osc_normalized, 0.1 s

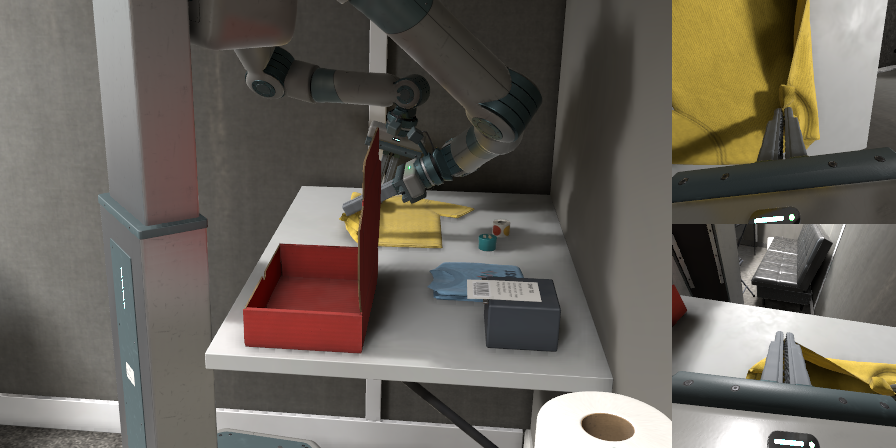R 324 39 65, -70 54 -47, 62 79 0, 4. L 481 166 32, -17 22 -96, -76 60 27, 4. Base. Camera -585 -1430 634, 48 81 -33, 86 -51 0

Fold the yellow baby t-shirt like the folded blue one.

[0.018, -0.020, -0.002, 0.000, 0.000, 0.000, 0.90, 0.000, 0.000, 0.000, 0.000, 0.000, 0.000, 0.90, 0.000, 0.000, 0.000]
